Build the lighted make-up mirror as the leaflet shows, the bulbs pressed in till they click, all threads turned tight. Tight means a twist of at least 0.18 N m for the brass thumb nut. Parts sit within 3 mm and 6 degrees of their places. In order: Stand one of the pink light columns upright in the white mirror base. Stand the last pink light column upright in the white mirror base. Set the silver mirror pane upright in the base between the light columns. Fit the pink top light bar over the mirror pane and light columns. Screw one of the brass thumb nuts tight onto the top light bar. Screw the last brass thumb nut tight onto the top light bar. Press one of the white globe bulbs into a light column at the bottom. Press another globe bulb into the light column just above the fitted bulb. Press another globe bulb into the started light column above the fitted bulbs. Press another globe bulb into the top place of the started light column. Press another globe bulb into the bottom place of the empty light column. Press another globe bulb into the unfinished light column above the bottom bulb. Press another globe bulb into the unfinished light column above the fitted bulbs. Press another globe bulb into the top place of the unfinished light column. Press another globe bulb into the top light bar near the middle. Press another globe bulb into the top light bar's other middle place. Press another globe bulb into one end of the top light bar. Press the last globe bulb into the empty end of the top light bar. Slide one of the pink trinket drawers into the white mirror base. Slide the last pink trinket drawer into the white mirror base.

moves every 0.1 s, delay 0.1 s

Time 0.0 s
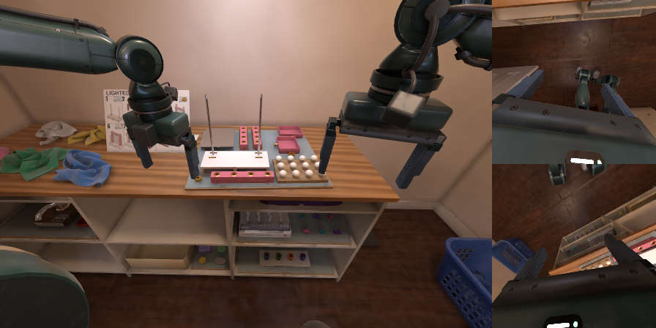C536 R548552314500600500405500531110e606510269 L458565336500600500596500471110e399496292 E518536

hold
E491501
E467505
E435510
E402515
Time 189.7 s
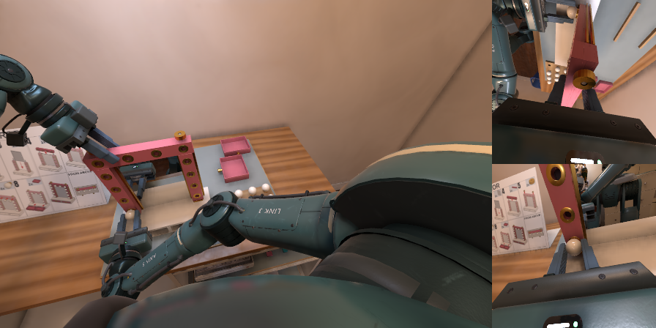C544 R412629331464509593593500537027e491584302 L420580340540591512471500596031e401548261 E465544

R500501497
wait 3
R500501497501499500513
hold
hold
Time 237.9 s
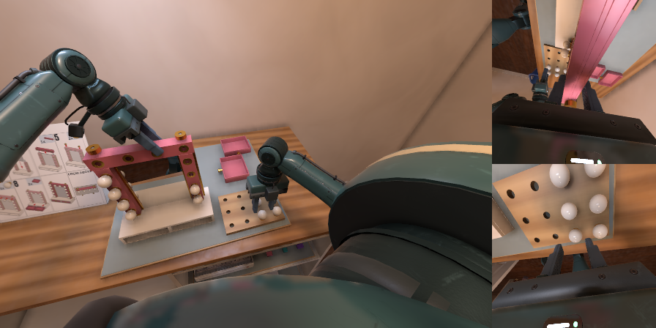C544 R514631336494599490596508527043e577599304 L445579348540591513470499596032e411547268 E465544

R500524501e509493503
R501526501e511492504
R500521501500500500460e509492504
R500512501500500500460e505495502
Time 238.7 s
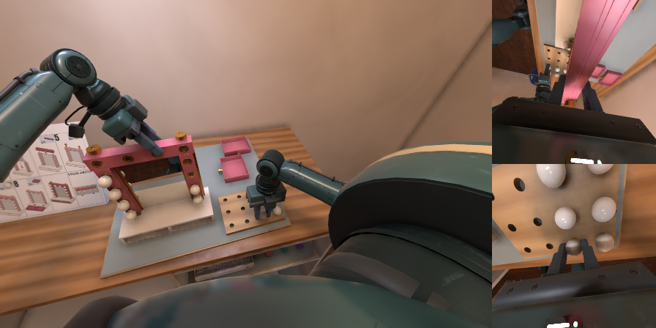C544 R514642336496599489596507528028e581595306 L445579348540591513470499596032e411547268 E465544

R500499501
R500490501
R498480501501500501500e504490510
R490470499505499504500e507486513
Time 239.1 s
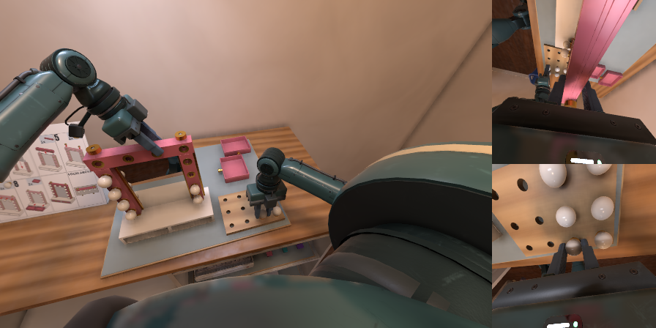C544 R514639336495599489596508528028e581595307 L445579348540591513470499596032e411547268 E465544

R480465496511497508500
R469468495518495513500
R461475495524494517500
R458479497527494518500e499510487
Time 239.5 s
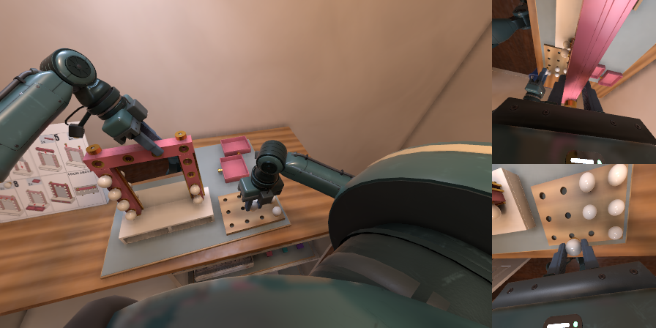C544 R503625335480598510592515536028e583591310 L445579348540591513470499596032e411547268 E465544

R460480499527494517500e496513485
R462480502528495516500e496514484
R465482504529496516500e496513482
R467483505530496515500e495517474
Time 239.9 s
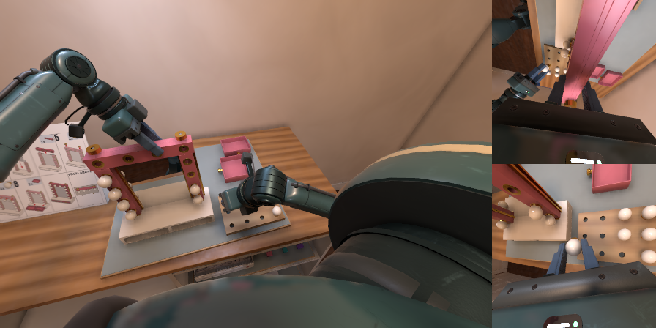C544 R486616334455577545584519551028e582596304 L445579348540591513470499596032e411547268 E465544

R470483505530497514500e493519469
R473483504530499513500
R475484503531500512500
R476485504530500511500
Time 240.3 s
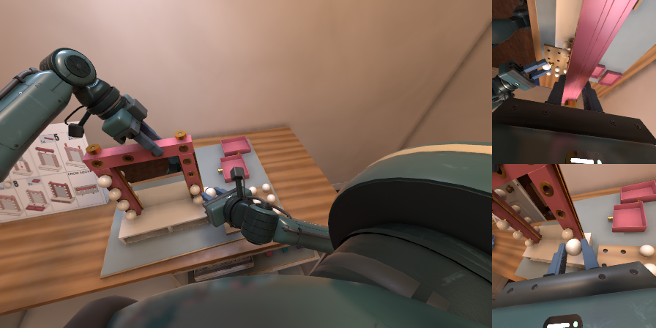C544 R473608335440540570578511561028e579604292 L445579348540591513470499596032e411547268 E465544

R477488507525500509500
R480494511515500506500
R485499514506500502500
R493500511
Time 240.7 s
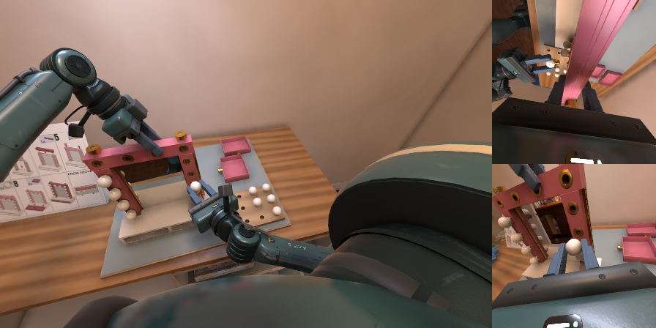C544 R463604338437510577578501563028e572609284 L445579348540591513470499596032e412547268 E465544

hold
hold
hold
hold
R498501508501500501500
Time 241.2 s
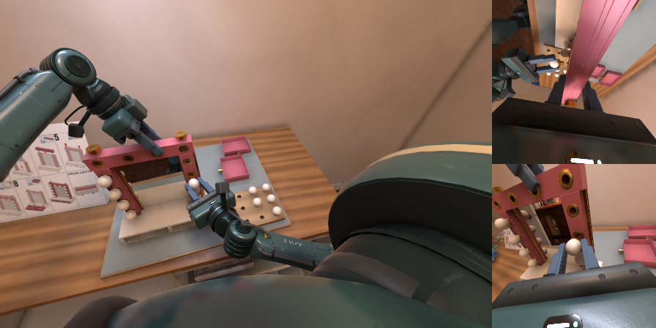C544 R462604339437510577578500563028e570609286 L445579348540591513470499596032e411547268 E465544

R497501514
R499501512
R502501506
R503501504500501500500
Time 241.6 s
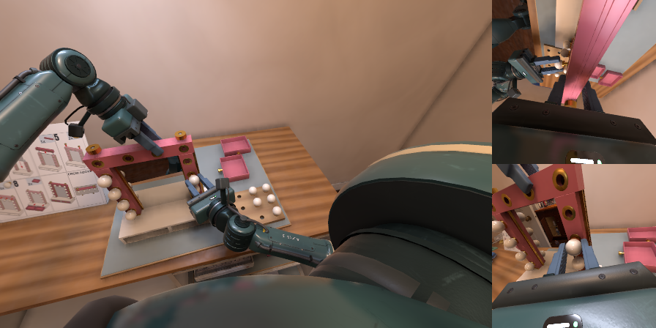C544 R462604343437509577577500563028e569609288 L445579348540591513470499596032e411547268 E465544

R503501504500502500500
R503501504500507500500
R502501504500512500500
R500501504500516499500
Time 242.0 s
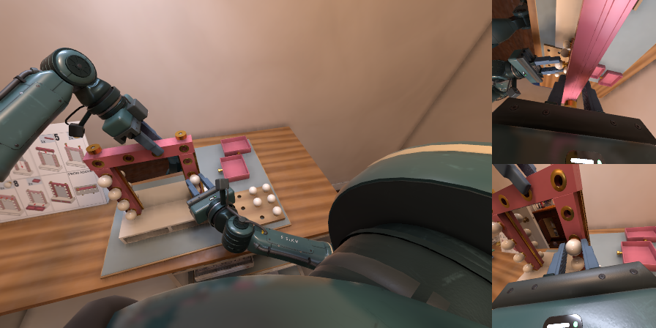C544 R462604344441508580581501559028e569610286 L445579348540591513470499596032e412547268 E465544

R498501505500517499500
R497501505500515500500
R497501505500511500500
R497500507499506500500
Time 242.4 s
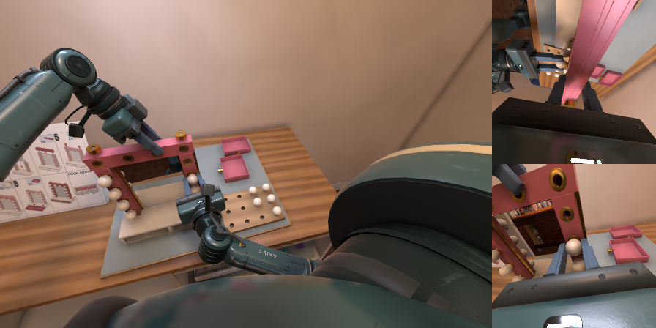C544 R461604344459508591591500541028e556614279 L445579348540591513470499596032e412547268 E465544

R498501511
R497501514500501500500
R496501516
R496501516
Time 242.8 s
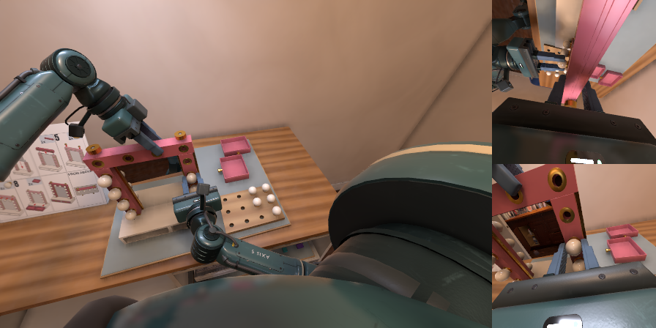C544 R460604346463509592593500537028e551615278 L444579348540591513470499596032e412547269 E465544

hold
hold
R499501507
R501501501
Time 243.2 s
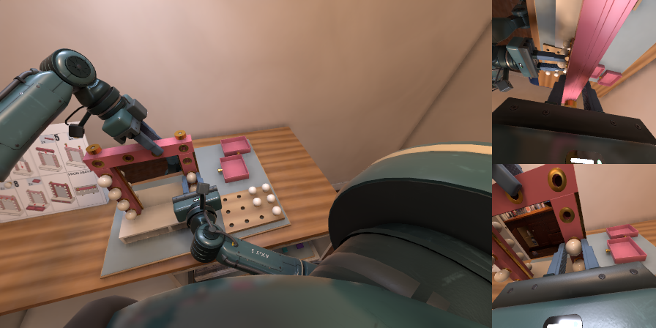C544 R460604346463509592593500537028e551615278 L444579348540591514470499595032e411547269 E465544

R501501499
R501501498
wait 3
R501501498500500500512
hold
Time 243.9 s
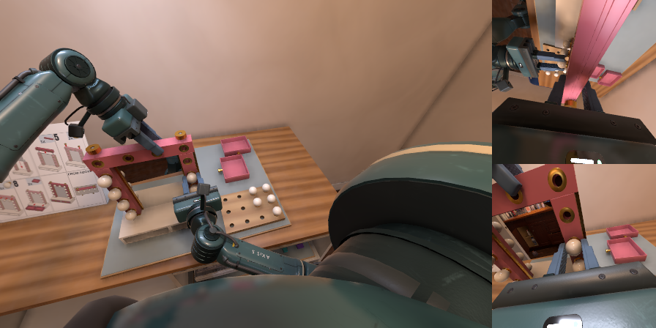C544 R460604345463509592593500537028e552615278 L445579348540591514470499595032e411547268 E465544

hold
hold
R502500495
R506499485
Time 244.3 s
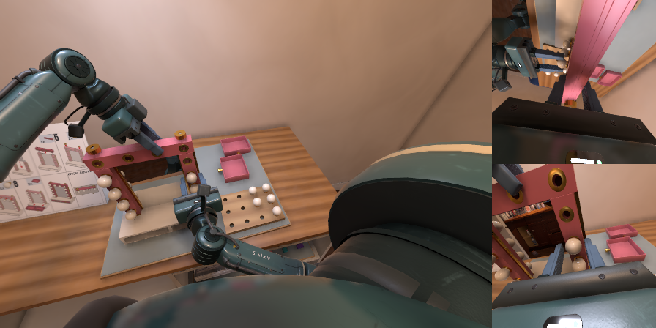C544 R461604345463509592593500537040e552615277 L445579348540591514470499595032e411547268 E465544

R513502478495500499500
R521507477485499497500e517498486
R526513484476499494503e516497493
R528518495470499492500e510498504
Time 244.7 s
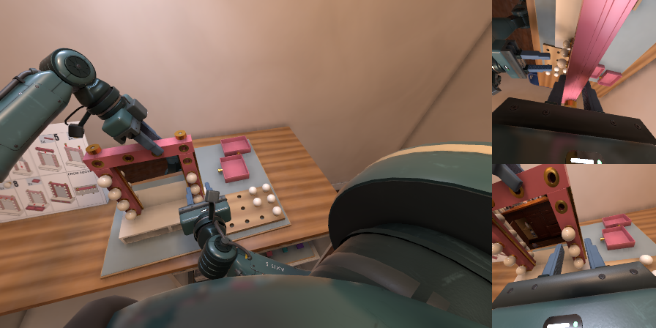C544 R468605335463524590593503538040e557614272 L445579348540591514470499595032e411547268 E465544

R528522503467498491500e504498517
R528523507466498490500
R528524510466499490500
R530525512466500490500
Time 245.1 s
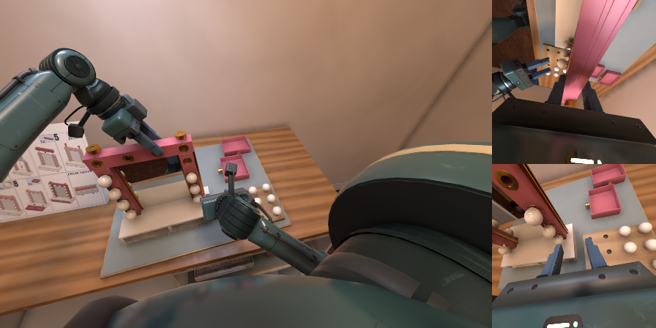C544 R481614337468568566593508537043e560613277 L445579348540591514470499595032e411547268 E465544

R533525513466500490500
R536524514465500489500e500490538
R537523515467500489500e512482547
R538520516470500489500e521476547
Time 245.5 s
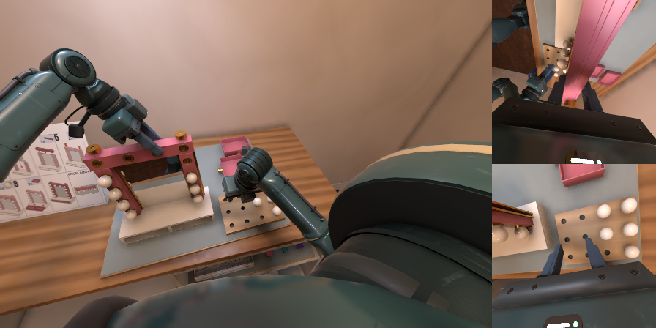C544 R496625343482595524594510532043e558611291 L445579348540591514470499595032e411548268 E465544

R534516514475501491500e521476538
R525510510482501494500e516481526
R515506505489500497500e510488515
R506503502
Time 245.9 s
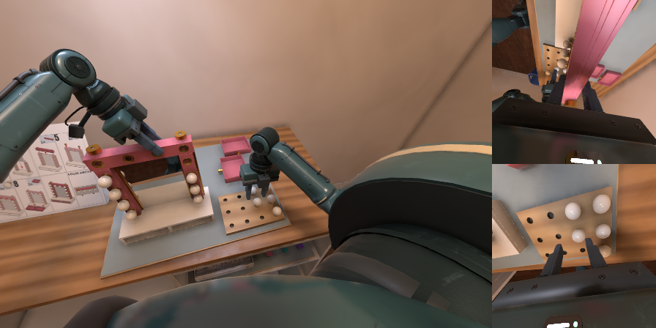C544 R509631349494599491596508527043e566602307 L445579348540591514470499595032e411548268 E465544

R501502501499500499500
hold
hold
hold
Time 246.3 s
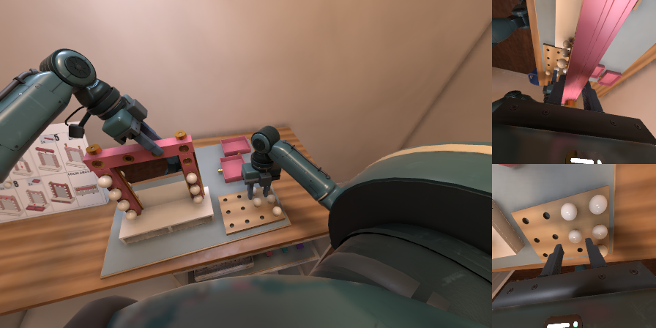C544 R510631349495599489596508527043e567600309 L445579348540591514470499595032e411548268 E465544

R500512500e506498500
R500523500e511496500
R500525501e512494502
R499521501501500500460e510494503
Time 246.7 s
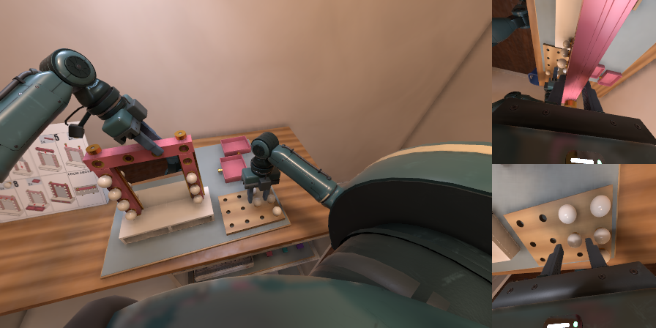C544 R510638349495599489596508527043e569599309 L445579348540591514470499595032e411548268 E465544

R500513500501500500460e506496502
R500505500500500500460
hold
hold
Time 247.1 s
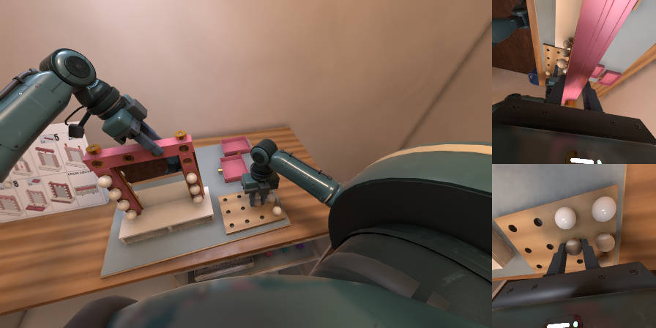C544 R510642349495599490596507528028e572598310 L445579348540591514470499595032e411548268 E465544

hold
R500499501
R500490501e504494506
R498478500501500501500e509486513
R491468497505498504500e514481514
R483462493510497508500e513486508
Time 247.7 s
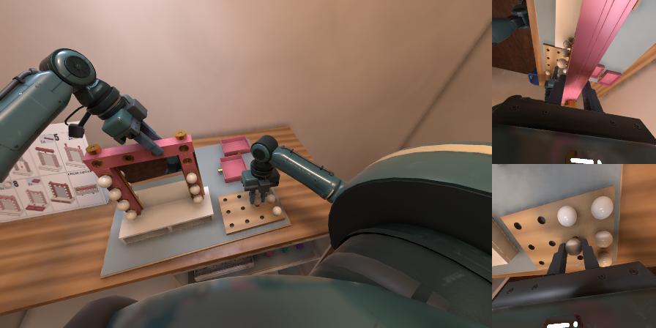C544 R510637349494599491596508528028e574595313 L445579348540591514470499595032e411547268 E465544

R472463488518495513500
R464467486524494516500
R462469488526494517500
R463470491527494517500e501509487
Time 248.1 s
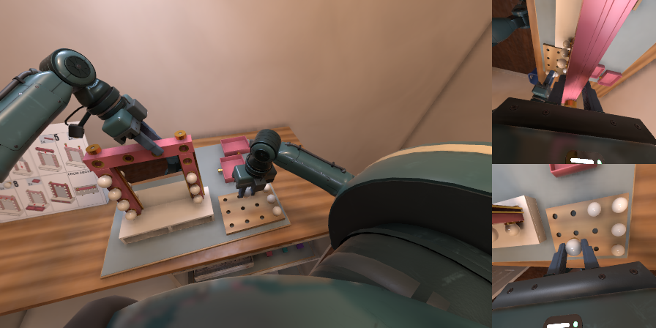C544 R498621344477596515591516538028e578592313 L445579348540591514470499595032e411547268 E465544

R465472493528494517500e499512485
R467473495529495516500e498513484
R469473496530496515500e495515480
R472473496530497514500e493518474
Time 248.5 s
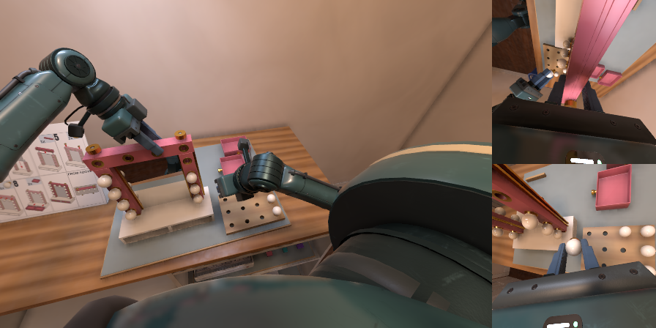C544 R483608340452573549583519553028e578596307 L445579348540591514470499595032e411547268 E465544

R475474495530499513500e493518471
R478475495531500512500e493516471
R478477497529500511500
R478480500526500510500
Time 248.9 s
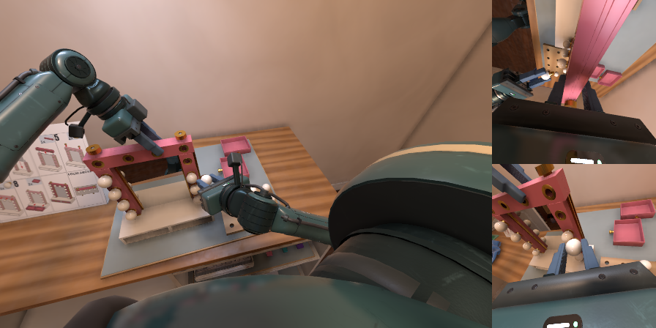C544 R471597337439534572578509562028e575604296 L445579348540591514470499595032e411548268 E465544

R481488507516501506500
R486496512506501502500
R493500510
R498501505
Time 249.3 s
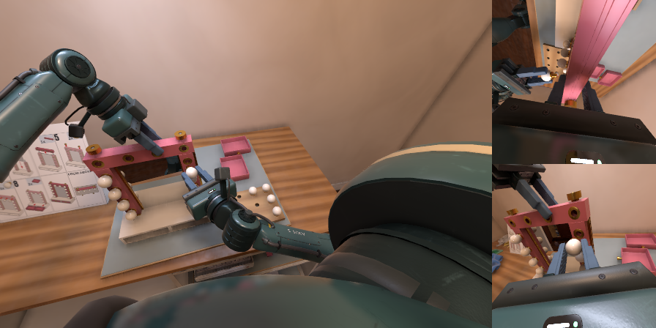C544 R463591339437509577578500563028e569608292 L445579348540591514470499595032e411548268 E465544

R500500502500500500500
hold
hold
R499501508500499500500
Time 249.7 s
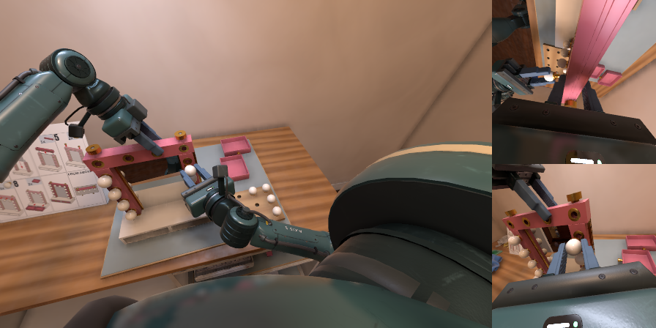C544 R462591340437509577578500563028e568608292 L445579348540591514470499595032e411548268 E465544

R498501514
R499501512
R501501507
R503501504
